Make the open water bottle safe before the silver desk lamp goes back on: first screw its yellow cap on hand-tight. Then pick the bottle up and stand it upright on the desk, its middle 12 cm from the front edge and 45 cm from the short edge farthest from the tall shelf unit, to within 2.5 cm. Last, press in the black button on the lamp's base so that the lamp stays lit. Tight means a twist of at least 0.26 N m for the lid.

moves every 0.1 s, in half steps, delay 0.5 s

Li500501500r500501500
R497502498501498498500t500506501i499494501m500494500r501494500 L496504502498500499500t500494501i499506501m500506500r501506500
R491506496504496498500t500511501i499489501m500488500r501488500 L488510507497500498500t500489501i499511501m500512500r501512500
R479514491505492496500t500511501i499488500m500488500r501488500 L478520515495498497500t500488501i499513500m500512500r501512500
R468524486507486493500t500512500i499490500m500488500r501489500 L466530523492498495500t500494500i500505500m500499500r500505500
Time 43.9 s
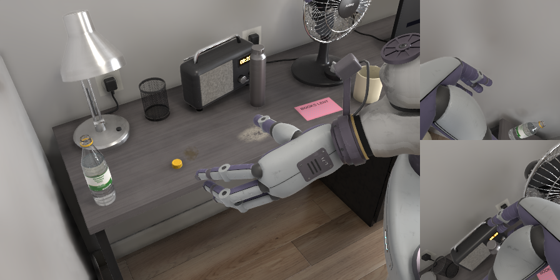C540 R547587487416554495510524597106t516488636i528615637m506616638r482616634 L501597360438537569565474572106t517512636i528385637m506384638r482384634

R455534480511480490500t500511500i499490500m500488500r501489500 L452542533487498494500t500488501i500505501m500503500r500505500
R444542475514476490500t500511500i499489500m500488500r501489500 L439554539484496495500t500499500i500502500r500503500
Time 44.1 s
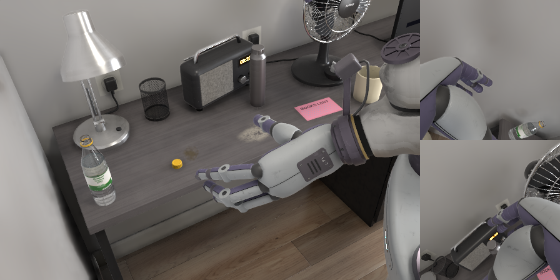C540 R547587487416554495510524597106t516488636i528614637m505615638r482615634 L501597360438537569565474572106t517512636i528386637m505385638r482385634

R439548472517474489500t500511500i499490500m500488500r501489500 L433562544484496495500t500499500r500504500
R435550472518470488500t500510500i499490500m500488500r501488500 L430566548486496496500i500501499m500504500
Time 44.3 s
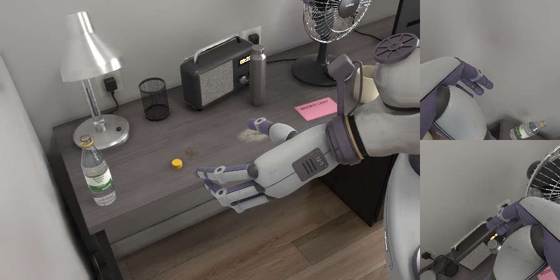C540 R545588486417555494508522597094t517497637i528606639m505607638r483607634 L499599361438539568564475572093t517503637i527394638m506393638r483393634

R435550472517470489500t500509500i500495500m500495500r500495500 L430564548487496501500t500488500i500505500m500504500
R433552471517470489500t500502500i500495500m500496500r500495500 L428566548488496504500t501472498i499513500m500509499
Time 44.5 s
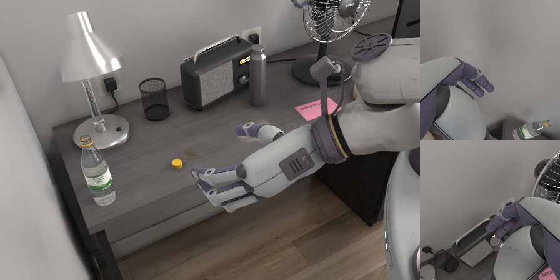C540 R541591484419558491503519598080t517503637i527600638m506600638r484600634 L495603364439543566563476574087t517499637i527398638m505393638r483396634

R434552469515468491500t500503500i500496500 L429568549489496505500t500500499i500502500m500502500
R433550471514468493500t500503499i500496499 L430566548493496507500t500513499i501495499m500498500
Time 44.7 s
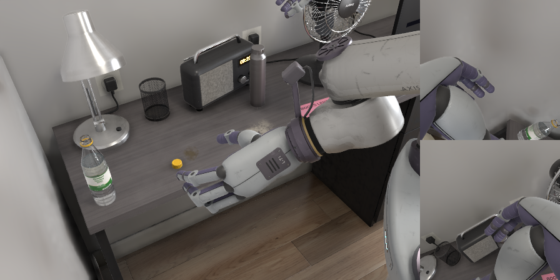C540 R535596481422562487494513599066t517510637i526592638m506592638r484593634 L488609369439548563562479576080t517496638i527401639m505397638r484399634

R432552472514468493500t501513498i499492499m500495499 L430568548495496511500t499517500i501492500
R433554471514466493500t500503500i500498500m500499500 L430568548497496515500
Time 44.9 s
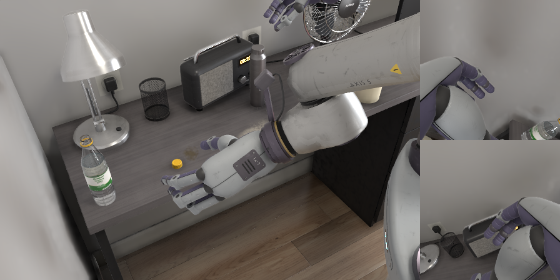C540 R528602478427567483483507598052t517517637i526586638m505584638r485585634 L480617374439552559561483578079t517496637i527401638m505399638r484401634

R438552471513466494500t500497500i500502500m500501500 L430566548501496517500
R439550472514466497500t499494501 L429568547505498522500
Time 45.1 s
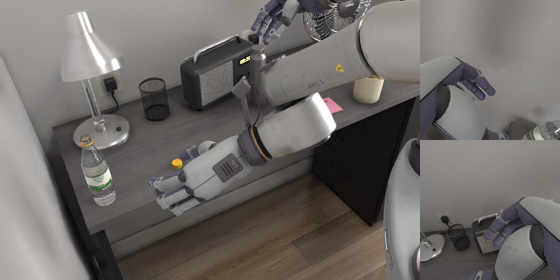C540 R521608474432571479472502596049t517519637i525584638m506583638r485584634 L472624379437554556560487579056t517479637i526409638m506404637r484401634

R438550474514466497500 L430570548509498527500
R440548475512468496500 L434566545512500529500
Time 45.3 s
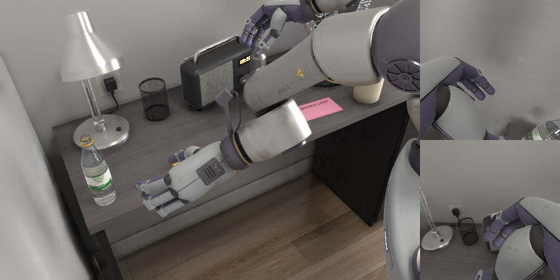C540 R513614471438574475460497592044t517522637i525581638m506582638r485583634 L464632385435553554559491580073t517492637i527404638m505402638r484401634

R442548476511468498500 L440558540516502530500
R444548475513466499500 L449548531521504530500
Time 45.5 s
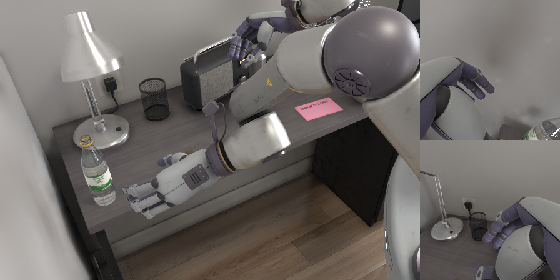C540 R506620467443577471448494585037t517526636i525579638m506580638r485582634 L456639390431550553559495581079t516496637i527401638m506401638r484401634

R446546477513466499500 L462536525520506528500
R448544478513466499500 L476524515517506521500
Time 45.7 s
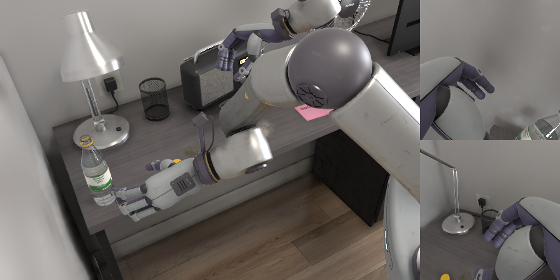C540 R500626464449580468437490577044t516522637i525581638m505582638r485582634 L448647395427543553558498581079t516496637i527401638m506401638r484401634

R451542480513466499500 L486512510515504514500
R455536480512468500500 L492506504509502508500
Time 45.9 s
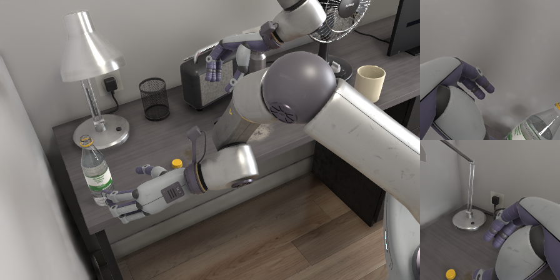C540 R493632461454582466428488568045t516521637i525582638m505582638r485582634 L441653400423532555559501581079t516496637i527401638m505401638r484401634

R459536483513468499500 L496502502504502505500
R459536483513468499500
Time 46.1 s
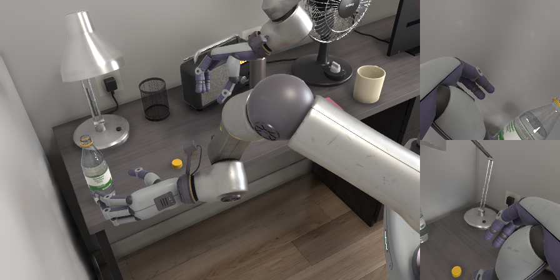C540 R488638458460584464419486557045t516521637i525582638m505582638r485582634 L436658404422519559560501580079t516496637i527401638m505401638r484401634

R462536482514468500500
R465534484516468498500
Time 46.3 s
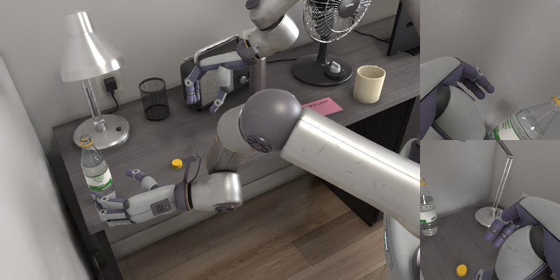C540 R482643455465586463412484545045t516521637i525582638m505582638r485582634 L434660406422510562562500578079t516496637i527401638m505401638r484401634

R467532485516468498500
R472530484517468499500
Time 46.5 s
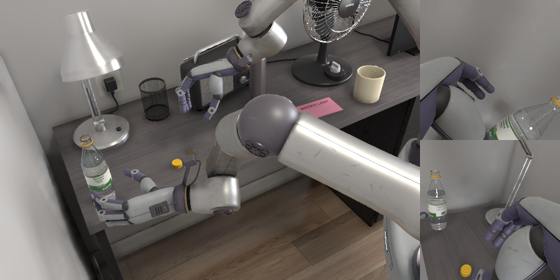C540 R478647453470588463407482532045t516521637i525582638m506582638r485582634 L433660406422506563563500578079t516496637i527401638m506401638r484401634

R475530486518468498500
R477528487518470498500
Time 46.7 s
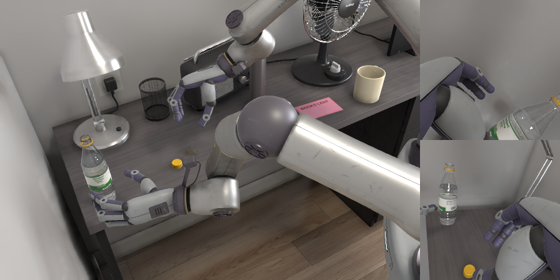C540 R474652451476590465404482520045t516521637i525582638m505582638r485582634 L433660406423506563563500578079t516496637i527401638m505401638r484401634

R481528490518472498500
R485526490519472496500
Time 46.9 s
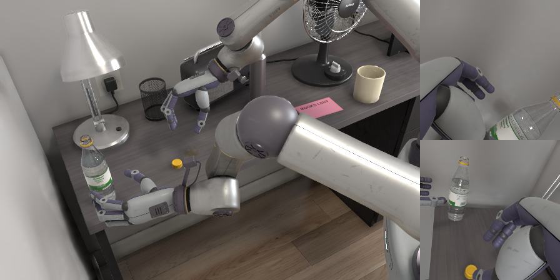C540 R470656450481593468402482506045t516521637i525582638m505582638r485582634 L433660406422506563563500578079t516496637i527401638m505401638r484401634

R487524491522470495500
R490522493522472495500
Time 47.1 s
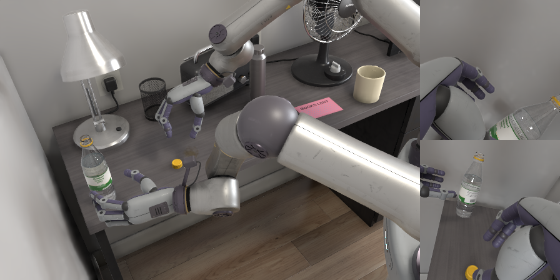C540 R468660448485595472402483492045t516521637i525582638m506582638r485582634 L433660406422506563563500578079t516496637i527401638m505401638r484401634

R493520496519476496500
R496514495515480495500
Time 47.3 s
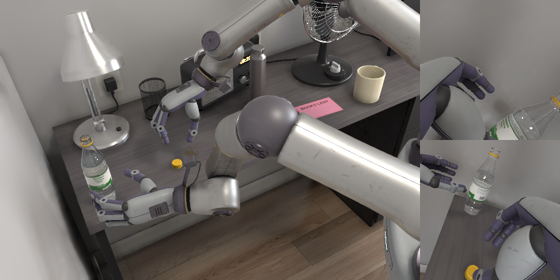C540 R465663447490597477403485480045t516521637i525582638m505582638r485582634 L433660406422506563563500578079t516496637i527401638m506401638r484401634

R498510496512486496500
R498506499508492498500
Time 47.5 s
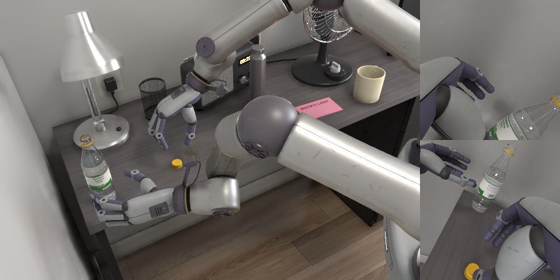C540 R464666446494599484406489468045t516521637i525582638m505582638r485582634 L433660406422506563563500578079t516496637i527401638m506401638r484401634

R498504499506496499500
hold
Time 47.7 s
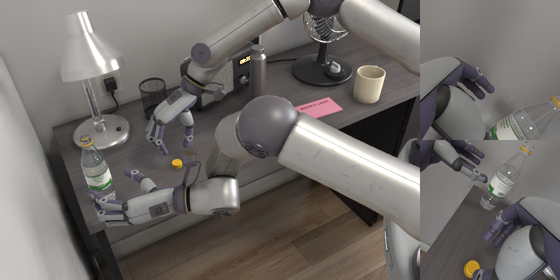C540 R463668446497600492410494457045t516521637i525582638m505582638r485582634 L433660406422506563563500578079t516496637i527401638m506401638r484401634

hold
hold
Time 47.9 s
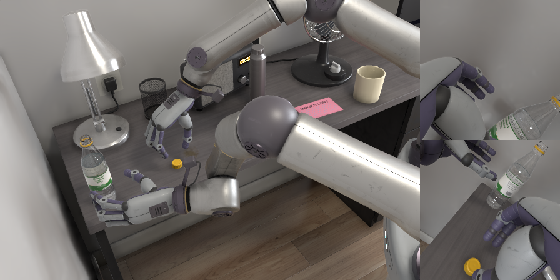C540 R463669446499600497413498451045t516521637i525582638m505582638r485582634 L433660406422506563563500578079t516496637i527401638m505401638r484401634

R500506500 L494500506
R502514501 L487500513
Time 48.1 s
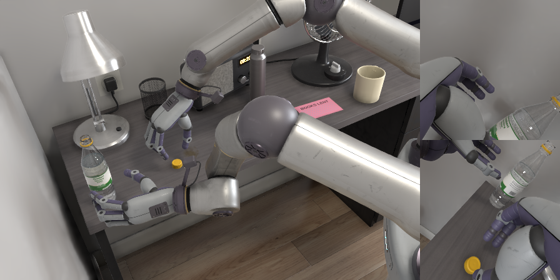C540 R463670446500600500414500449045t516521637i525582638m506582638r485582634 L433660406422506563563500578079t516496637i527401638m506401638r484401634

R502526501 L477502523
R500532500 L469502532
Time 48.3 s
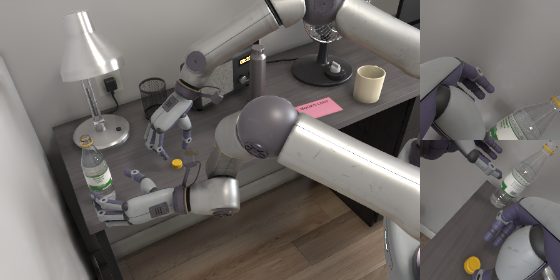C540 R463670446500600501414500448045t516521637i525582638m506582638r485582634 L433660406422506563563500578079t516496637i527401638m505401638r484401634

R500536500 L463504538
R502534501 L459502537t500497500i500502500m500503500r500503500
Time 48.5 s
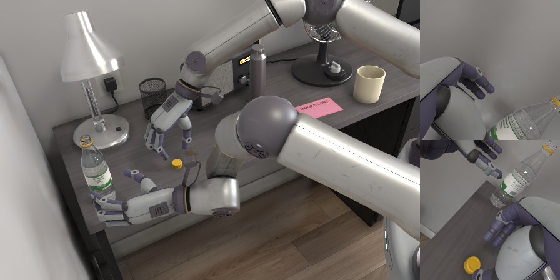C540 R463670446500600501414500449045t516521637i525582638m505582638r485582634 L433660406422506563563500578079t516496637i527401638m506401638r484401634

R502528501 L459504533500500500500t500491500i499507500m500508500r501508500
R500520500t500504500i500498500m500497500r500496500 L465502527t500488500i499511500m500512500r501512500
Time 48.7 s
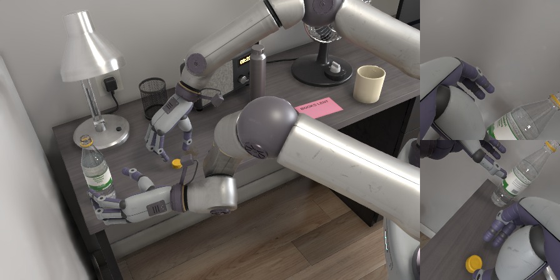C540 R463672446500600501414500449045t516521637i525582638m505582638r485582634 L431660408423506563563500578079t516496637i527401638m505401638r484401634

R500512500t500510500i499493500m500492500r501491500 L476502518t500489500i499511500m500512500r501512500
R500506500t500513500i499489500m500488500r501487500 L486502510t500502500i499511500m500512500r501512500
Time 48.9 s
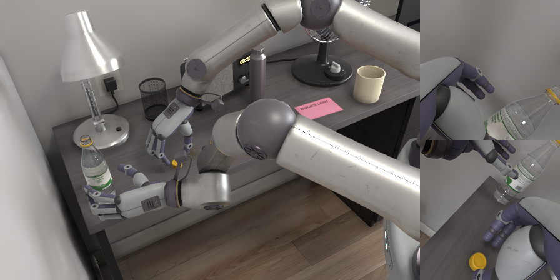C540 R463676446500600501414500449045t516521637i525582638m506582638r485582634 L427660412422506563563500578079t516496637i527401638m505401638r484401634

Rt500513500i499489500m500488500r501489500 L492502504i499512500m500512500r501512500
Rt500506499m500495500 Li499513500m500512500r501512500
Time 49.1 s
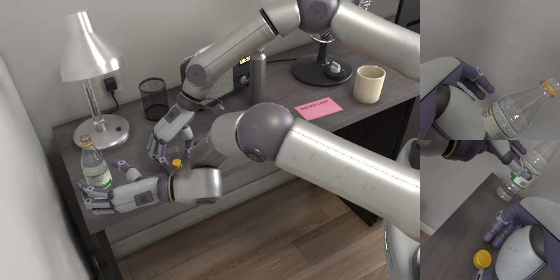C540 R463680446500600500414500449045t516521637i525582638m506582638r485582634 L422661416422505563563500578076t516495637i527402638m506403638r484403634

Rt500502499i500496500m500500499 Lt500494500i500501500m500499500r500501500
Rt501508498i500499500m500498499r500496500 Lt501484499i500501498m500496499r500499500
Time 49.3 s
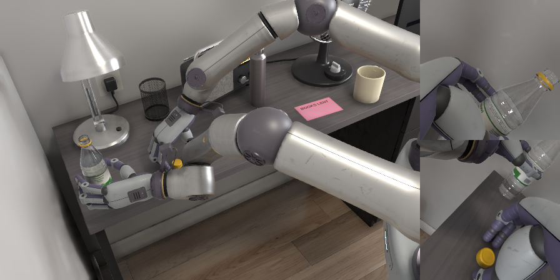C540 R463682446500600500414500449041t516523637i525580638m506580638r486580634 L419661419423505563563500578061t517487637i526410638m506411638r485411634

Rt501516496i500495498m500495498 Lt501475498i500504498m500498499r500497500
Rt502523494i499491497m500493498 Lt501478497i499510497m500504498r500503499
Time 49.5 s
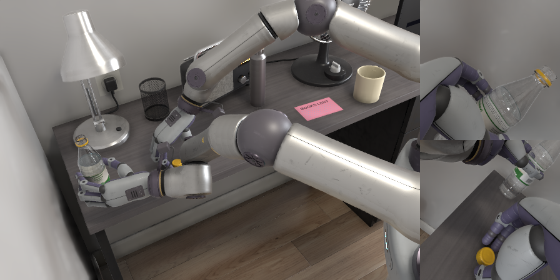C540 R463682446500600501414500449027t516529638i524573638m506572638r486571634 L418661420422505563563500578054t517488637i525417638m506418638r485418634

Rt502522493i499490496m500492497 Lt500479497i499515497m500509498r500505499
R500504500i499490497
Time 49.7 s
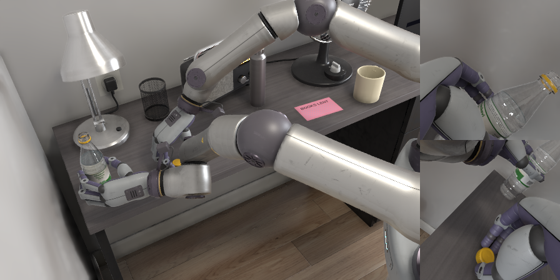C540 R463682446500600501414500449023t516530638i524569638m506570638r487567634 L417661420422505563563500578052t516492637i525424639m506424638r486424634

hold
Rt501520494 Lt500480497m500506499r500504499
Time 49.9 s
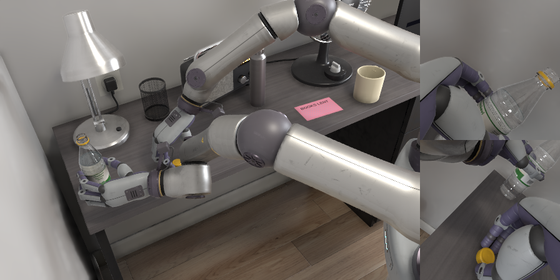C540 R463682446500600501414500449023t516531637i524569638m506570638r487565634 L418661420422506563563500578050t517487637i525420638m506420638r486421634

L500498500
L500496500
